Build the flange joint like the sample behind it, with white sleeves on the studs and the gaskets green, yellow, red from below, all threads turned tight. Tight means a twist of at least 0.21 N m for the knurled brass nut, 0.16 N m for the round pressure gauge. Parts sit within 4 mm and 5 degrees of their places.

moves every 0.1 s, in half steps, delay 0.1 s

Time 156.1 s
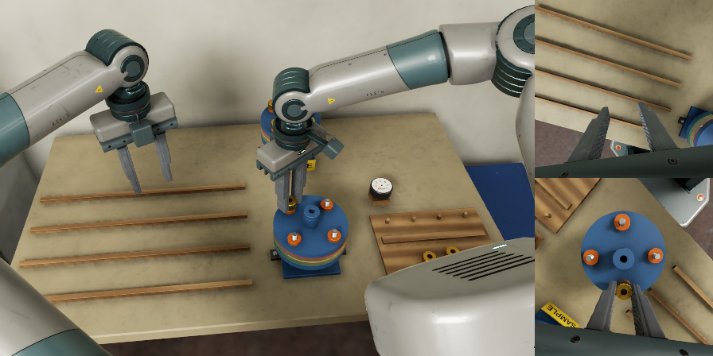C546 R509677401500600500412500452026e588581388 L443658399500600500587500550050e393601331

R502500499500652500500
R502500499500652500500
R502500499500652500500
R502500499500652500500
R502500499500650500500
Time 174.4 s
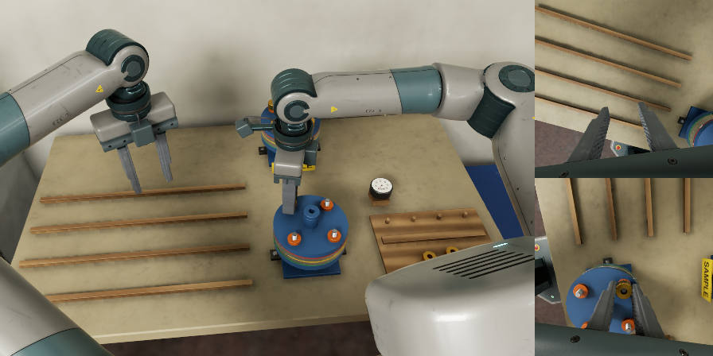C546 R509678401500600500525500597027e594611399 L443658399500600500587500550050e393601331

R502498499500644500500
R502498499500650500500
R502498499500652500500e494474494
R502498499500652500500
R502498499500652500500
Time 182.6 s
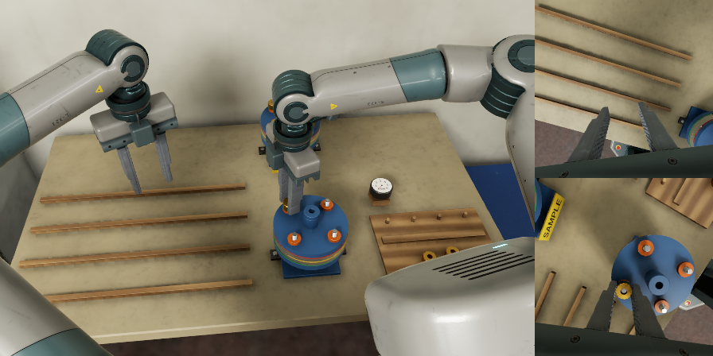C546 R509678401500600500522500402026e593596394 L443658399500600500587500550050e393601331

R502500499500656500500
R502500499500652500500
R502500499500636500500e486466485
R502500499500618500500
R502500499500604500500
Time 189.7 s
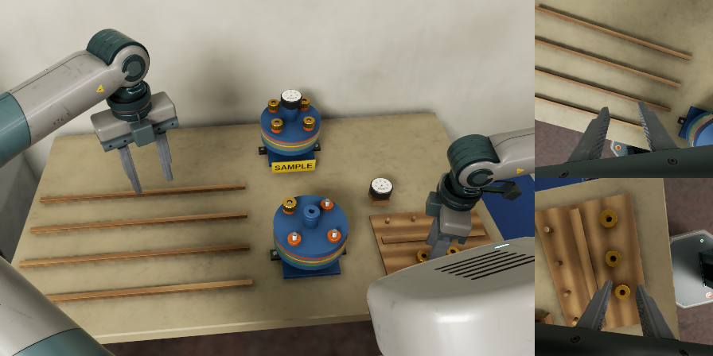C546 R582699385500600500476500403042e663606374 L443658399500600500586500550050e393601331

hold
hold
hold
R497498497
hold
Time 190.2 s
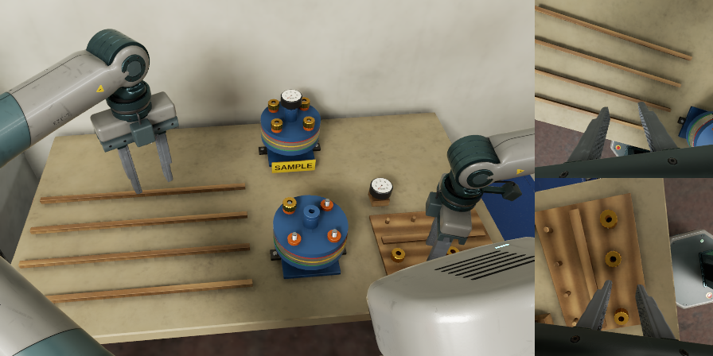C546 R582699385500600500476500403042e663606374 L444658399500600500587500550050e393601331

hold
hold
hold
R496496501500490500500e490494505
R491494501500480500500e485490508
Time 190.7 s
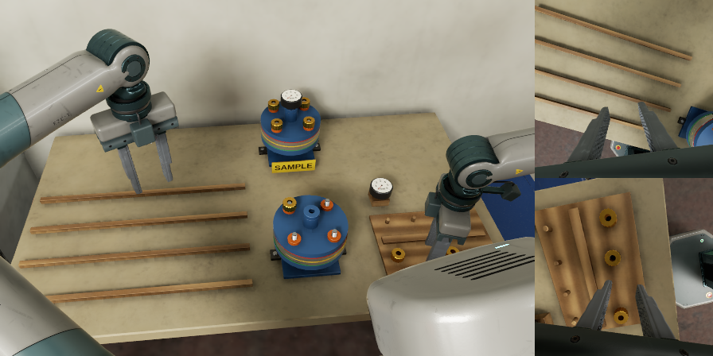C546 R582699385500600500477500403042e662606374 L444658399500600500587500550050e393601331

R485492502500468500500
R479490502500458500500
R477490501500452500500
R474490503500448500500
R474490503500448500500
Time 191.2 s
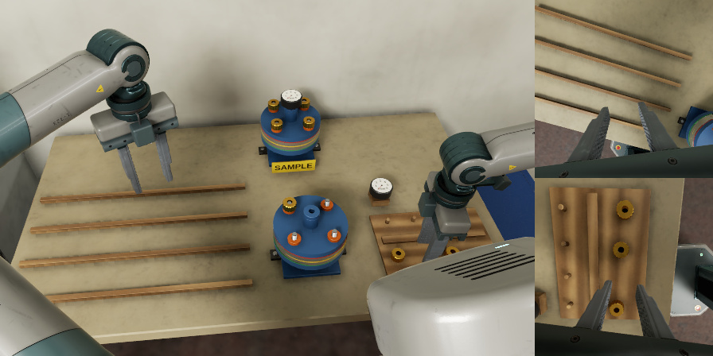C546 R578698386500600500503500400042e659605376 L443658399500600500587500550050e393601331

R474490503500448500500
R474490503500448500500e474492517
R476490503500448500500e474492515
R474490503500446500500e472494516
R474492503500446500500e476496516
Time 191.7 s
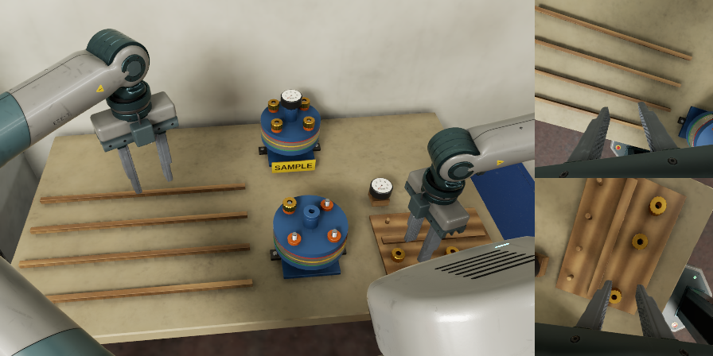C546 R573696387500600500536500407042e654603379 L443658399500600500587500550050e393601331

R474492503500446500500e472498516
R474494503500448500500e476498516
R476496503500448500500e474500515
R476500503500450500500
R480506502500458500500
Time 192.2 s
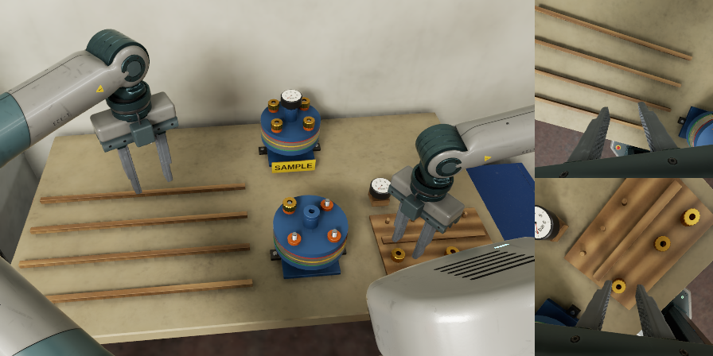C546 R568696388500600500566500425042e649603382 L443658399500600500586500550050e393601331

R485510502500468500500
R490508499500480500500
hold
R499502498
R501500498
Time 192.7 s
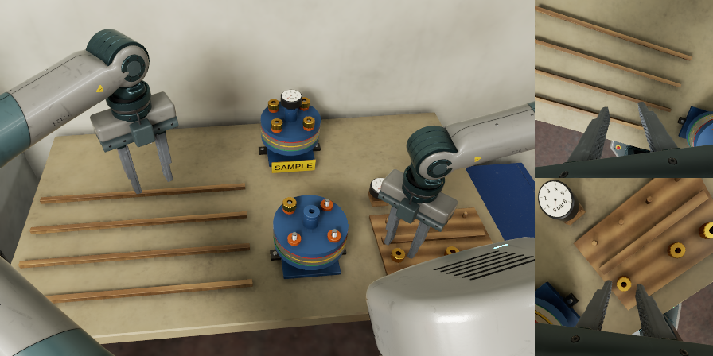C546 R566697388500600500576500435042e647604384 L443658399500600500587500550050e393601331

hold
hold
R502514499
R502528499
R502540499
R502542499
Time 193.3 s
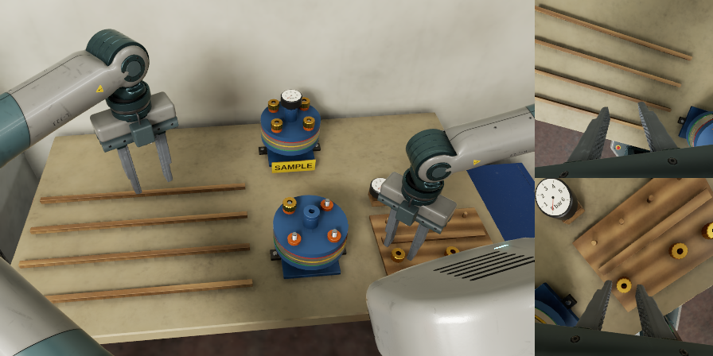C546 R566700388500600500576500436042e647606385 L443658399500600500587500550050e393601331

R501534498
R501522498
hold
R501504498
hold
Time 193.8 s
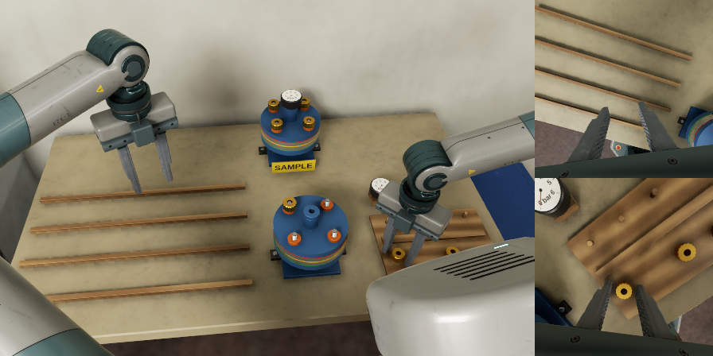C546 R566705388500600500576500436042e646609386 L443658399500600500587500550050e393601331

R501500498502500501472
hold
hold
hold
hold
hold
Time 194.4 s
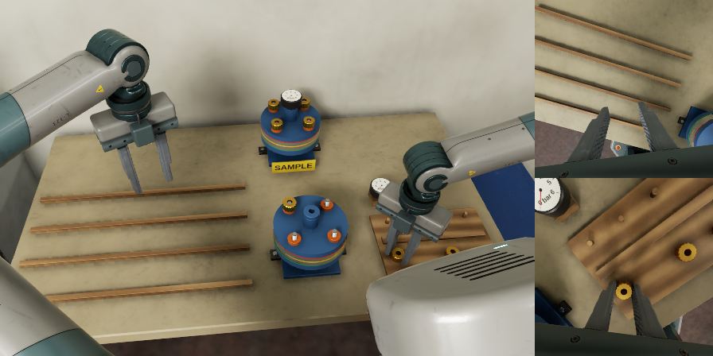C546 R566705388500600501576500435028e646609386 L443658399500600500587500550050e393601331

R497478497499494502500e497484497
R489454496499488502500
R472432496500476500500
R456420493500464500500
R446420492500456500500
R440420490500450500500
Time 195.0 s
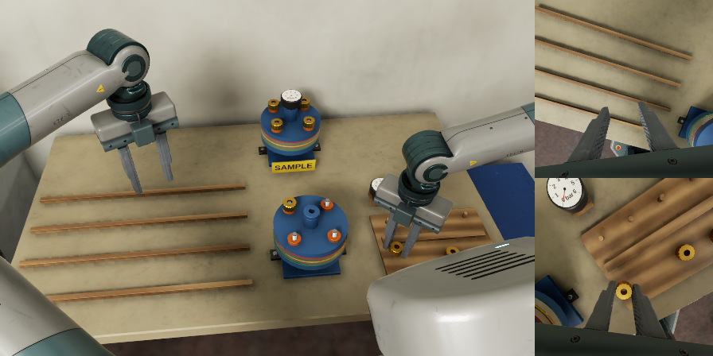C546 R562696388500600500584500446028e642602386 L444658399500600500587500550050e393601331

R438424489500450500500
R438424489500448500500e441458509
R438426489500448500500e441456507
R438428491500448500500
R438434489500448500500
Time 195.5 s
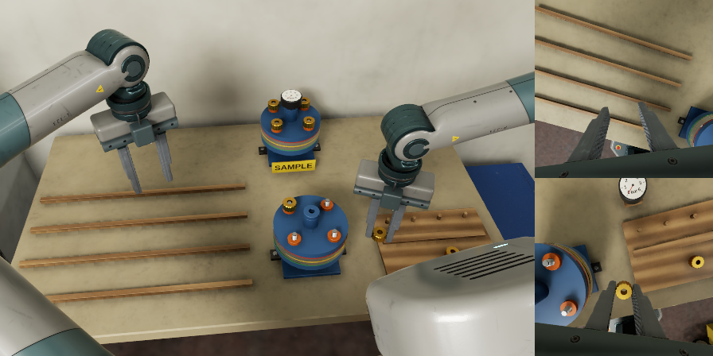C546 R550682386500600500597500477028e632594387 L443658399500600500587500550050e393601331

R438440491500448500500
R438452489500448500500
R438462489500448500500
R438476489500448500500
R442490491500450500500
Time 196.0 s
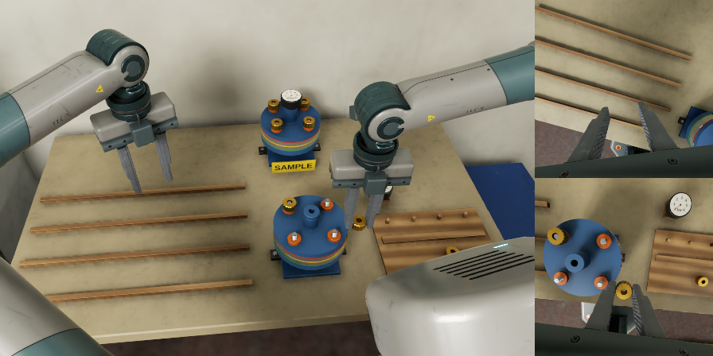C546 R538672385500600500599500511028e621590389 L443658399500600500587500550050e393601331

R452504492499458502500e449512516
R462516493499468502500
R478514495
hold
hold
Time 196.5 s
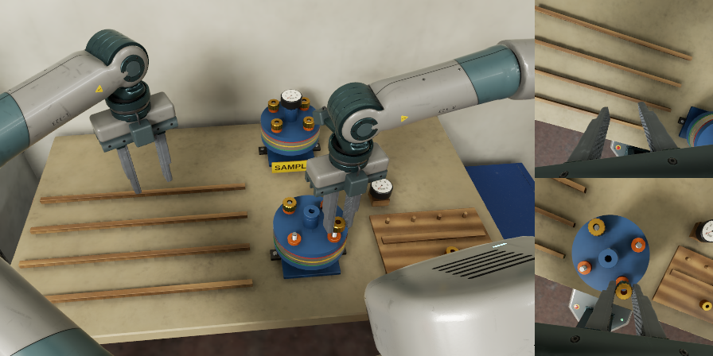C546 R530673384500600500594500534028e613592392 L443658399500600500587500550050e393601331

R501500498
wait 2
R502500499
R502504499
R502508499
R502510499
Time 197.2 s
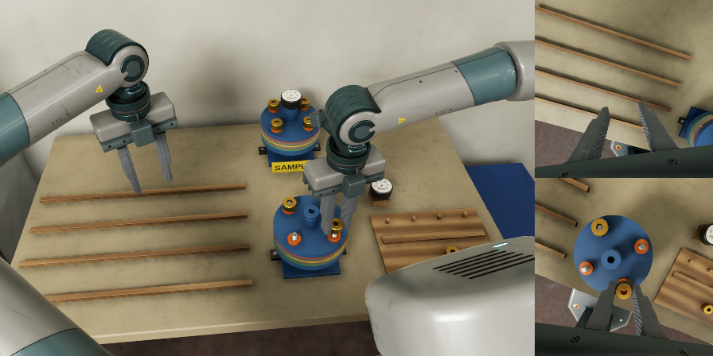C546 R530674384500600500594500534028e613593392 L443658399500600500587500550050e393601331

R502510499
R502510499
R503510497
R503510497
R502508499
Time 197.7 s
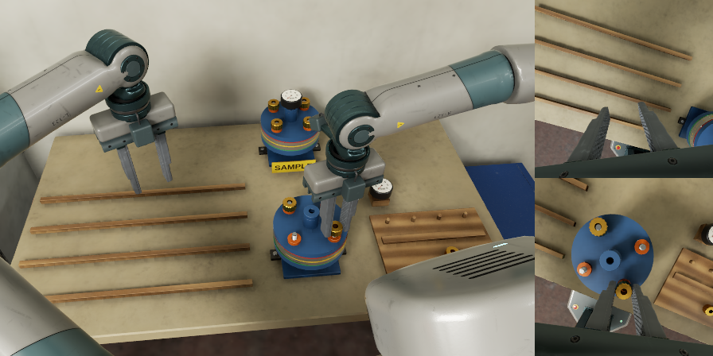C546 R530676384500600500594500534028e613594392 L443658399500600500586500550050e393601331

R501506498
hold
hold
R502502499500544500500
R502502499500588500500e494478492
R502502499500626500500
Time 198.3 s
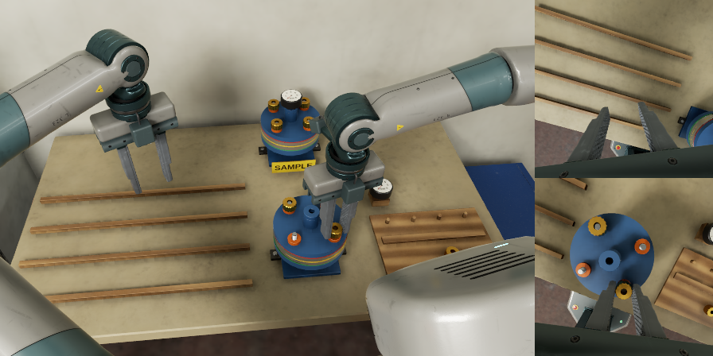C546 R530677384500600500596500526028e613594392 L443658399500600500587500550050e393601331

R502502499500644500500
R502502499500652500500e488460484
R502502499500654500500
R502502499500654500500e486454479
R502502499500654500500
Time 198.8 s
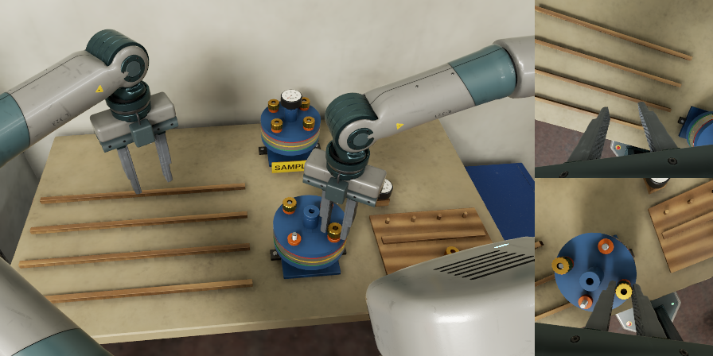C546 R530677384500600500579500438028e611585389 L443658399500600500587500550050e393601331

R502502499500654500500
R502502499500654500500e480452477
R502502499500654500500
R502502499500654500500
R502502499500654500500e468448469
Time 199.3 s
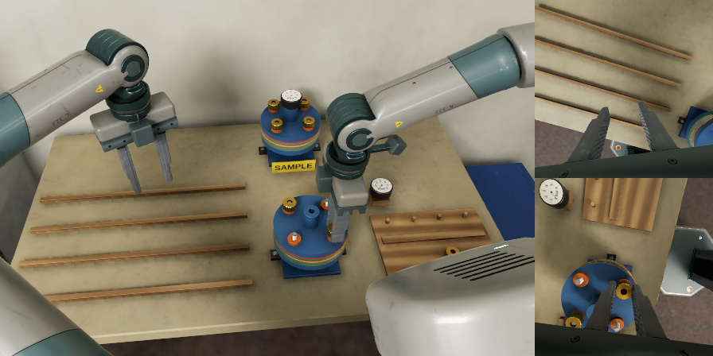C546 R530677384500600500490500400028e608576384 L443658399500600500587500550050e393601331

R501502498500654500500
R501502498500654500500
R501502498500654500500e460444460
R502502499500654500500
R502502499500654500500
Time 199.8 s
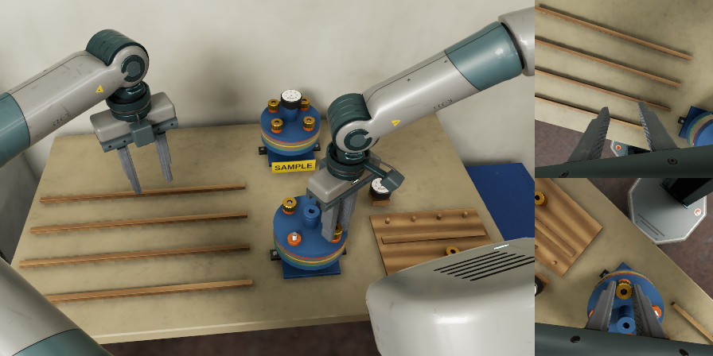C546 R530677384500600500411500455028e602565377 L443658399500600500587500550050e393601331

R502502499500654500500
R502502499500654500500e439442448
R502502499500654500500
R502500499501650498500
R502500499501630498500e449468461
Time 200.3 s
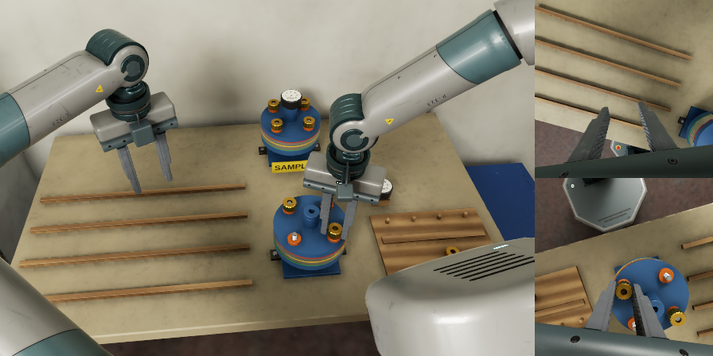C546 R530677384499600500414499551028e592554367 L443658399500600500587500550050e393601331

R502500499501598498510
R502502499500524500507e513518521
R502500499500450500500e547548552
R502500499500392500500
R502500499500364500500
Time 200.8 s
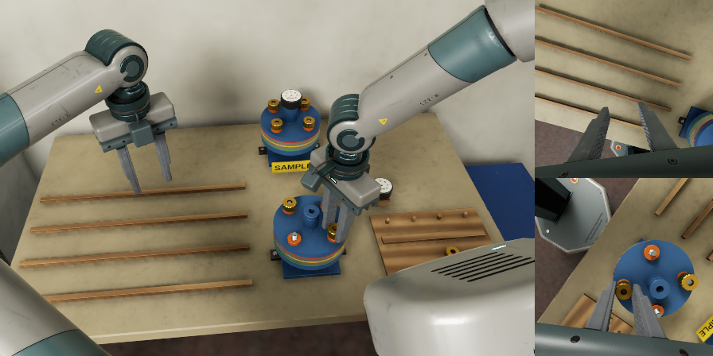C546 R530677384500600500435500576028e594555368 L443658399500600500586500550050e393601331

R502500499500352500500
R501500498500348500500
R501498498500348500500
R502498499500348500500e540566548
R502498499500350500500
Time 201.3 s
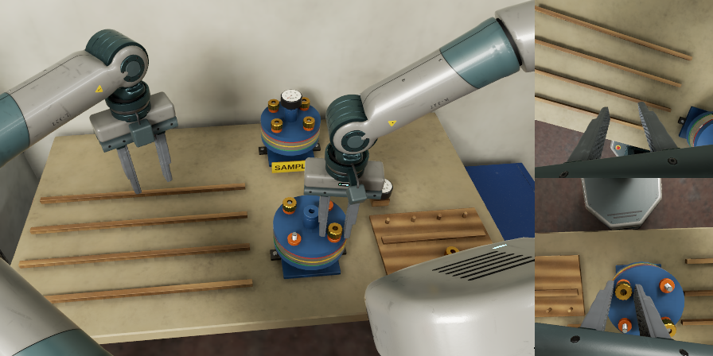C546 R529678384500600500401500490035e603568379 L443658399500600500586500550050e393601331

R502498499500350500500
R502498499500348500500e524560537
R502498499500348500500
R502498499499348502500e522554530
R502500499500348500500
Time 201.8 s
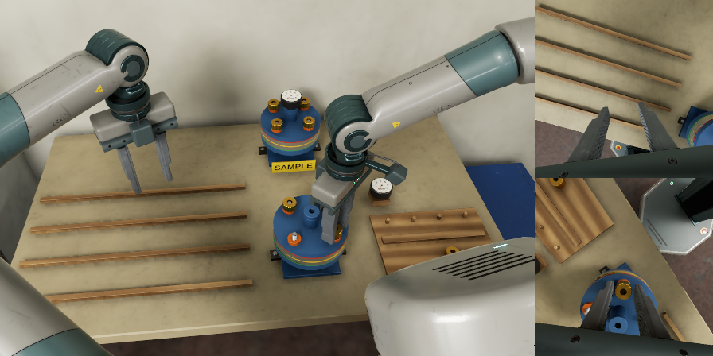C546 R530677384500600500454501411035e609579386 L443658399500600500587500550050e393601331

R502500499500348500500
R502498499500348500500e514550523
R502498499500350500500
R502498499500350500500
R502498499500350500500e509548519
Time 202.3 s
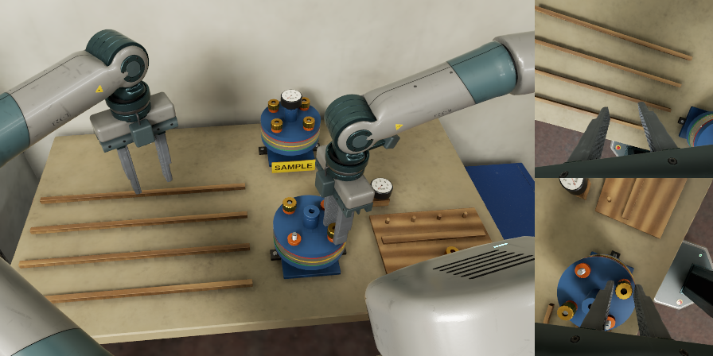C546 R530677384500600500550500413035e611588390 L443658399500600500587500550050e393601331

R502500499500348500500
R502498499500348500500
R502498499500348500500e504544516
R502498499500348500500
R501498498500348500500e500536513
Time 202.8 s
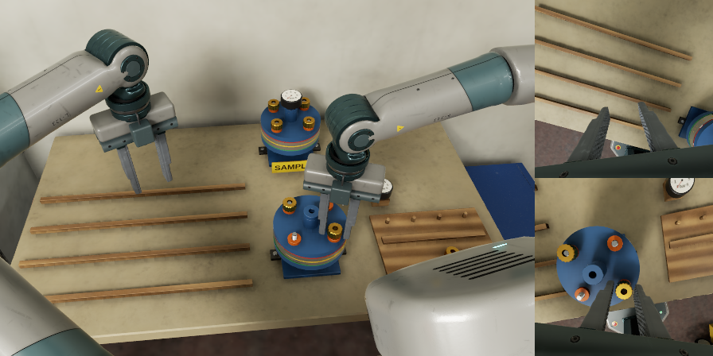C546 R530677384500600500600500494035e613596393 L443658399500600500587500550050e393601331

R501500496500348500500
R501500498500348500500
R502500499500348500500e501538511
R502498499500352500500
R502498499500370500500
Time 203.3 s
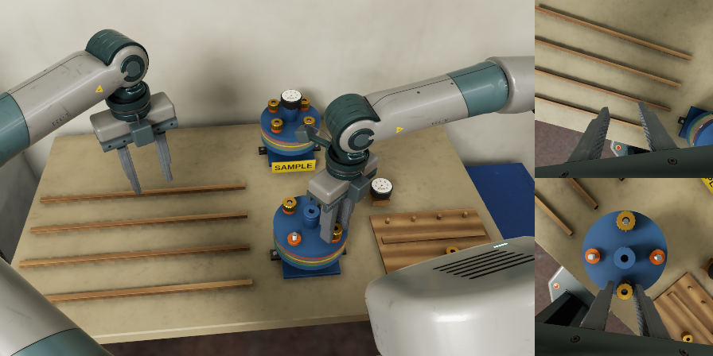C546 R530677384500600500559500581035e613603395 L443658399500600500587500550050e393601331

R502498499502394501479
R502498499502428501500
R502498499502456501500
hold
hold
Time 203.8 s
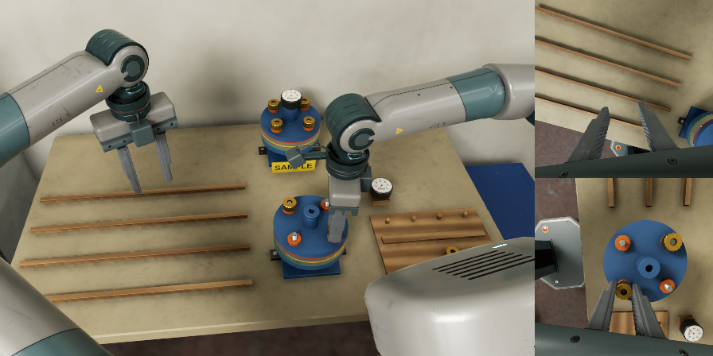C546 R530677384500600500505500600027e614607396 L443658399500600500587500550050e393601331

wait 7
R505498497
hold
hold
hold
R505498497500544500500e497488497
R505498497500588500500
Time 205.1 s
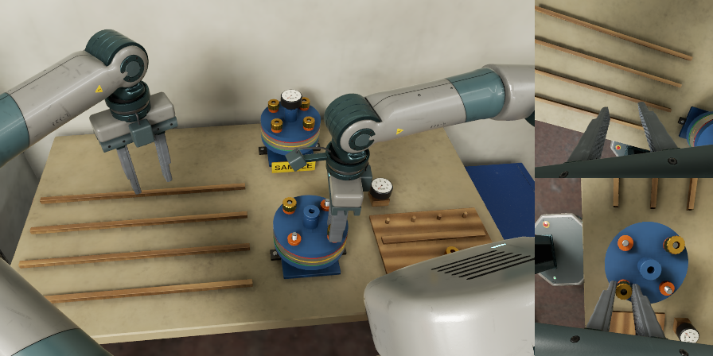C546 R530677384500600500503500600027e614606396 L443658399500600500586500550050e393601331

R505498497500626500500e499468491
R505498497500644500500
R505498497500650500500
R505498497500652500500e497462489
R505498497500652500500
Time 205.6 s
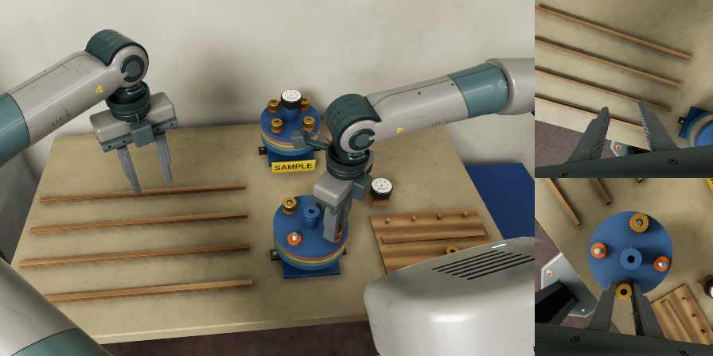C546 R530677384500600500574500567027e614600394 L443658399500600500586500550050e393601331

R503498497500652500500
R503498497500654500500e495462488
R503498497500654500500
R503498497500654500500e494458486
R503498497500652500500
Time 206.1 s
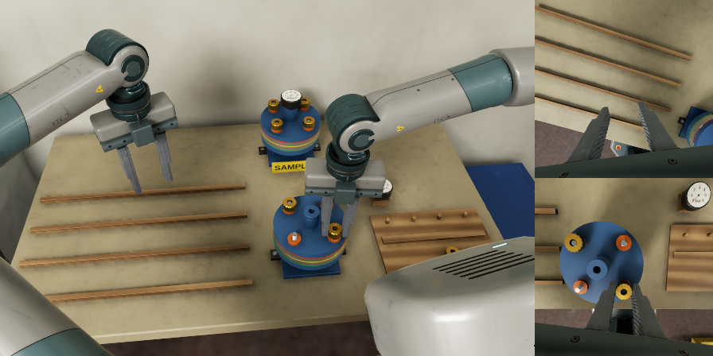C546 R530677384500600500597500474027e613593392 L443658399500600500587500550050e393601331

R503498497500652500500
R503498497500652500500e488460484
R503498497500652500500
R503498497500652500500e487454479
R503498497500652500500
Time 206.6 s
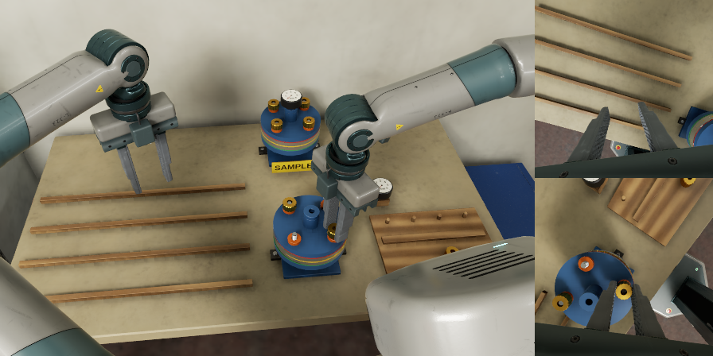C546 R530677384500600500531500405027e611585389 L443658399500600500587500550050e393601331

R503498497500650500500e484452476
R502498499500650500500
R502498499500652500500e479450473
R502498499500652500500
R502498499500652500500
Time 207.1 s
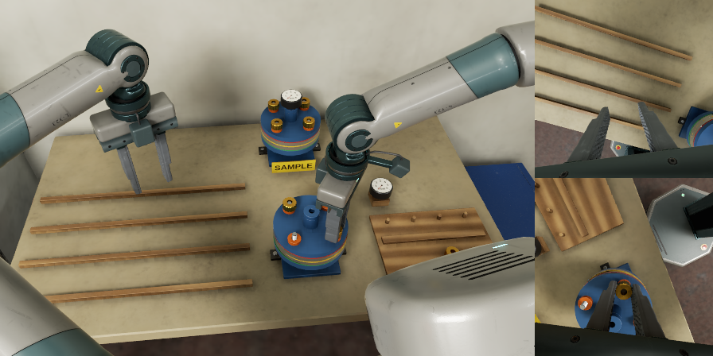C546 R530677384500600500437500422027e607575383 L443658399500600500586500550050e393601331

R502498499500652500500e470446468
R502498499500652500500
R502498499500652500500
R502498499500652500500
R504498499500652500500e450442451
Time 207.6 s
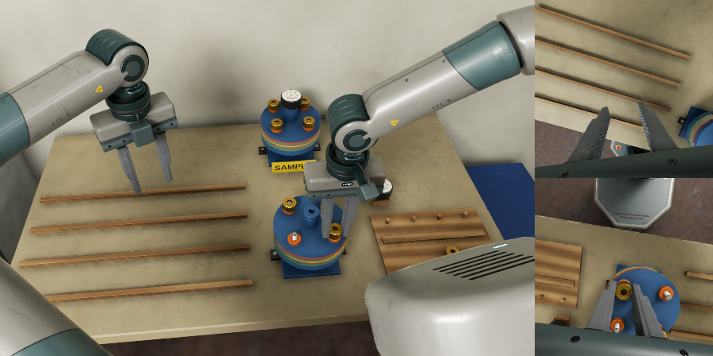C546 R530678384500600500401500510027e601564377 L443658399500600500587500550050e393601331

R504498499501648498500
R504498499501630498500
R504498499501598498510
R504498499501524498509
R504498499501450498500
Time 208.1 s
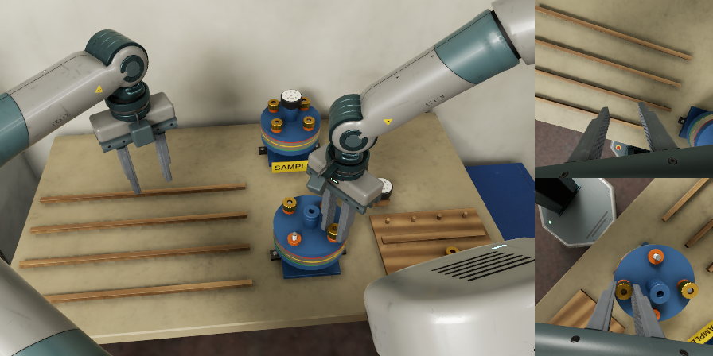C546 R530678384500600500442500582036e594555368 L443658399500600500586500550050e393601331

R502498499500392500500
R502500499500364500500
R502498499500352500500
R502498499502350501500
R502498499501348502500
